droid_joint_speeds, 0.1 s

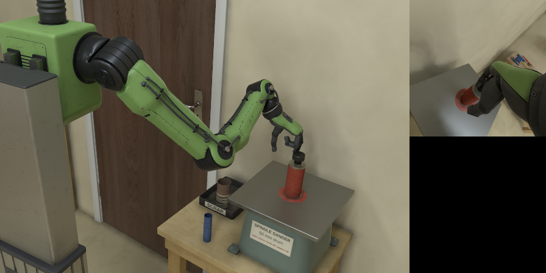R joints 22 36 90 -98 64, 520 -478 385, 1 0 -100, 28 -96 0, 36, tips 15 7 124, 18 73 125, 7 43 74, -10 40 66. Torso joints 893. Base. Camera -689 -789 1057, 79 40 -46, 47 -88 4

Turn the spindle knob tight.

[0.02, 0.08, -0.10, -0.15, 0.21, 0.53, 0.000, 0.000, 0.000, 0.000, 0.029, 0.000, 0.000, 0.000, 0.000, 0.000, 0.000, 0.000, 0.000, 0.000, 0.000, 0.00]
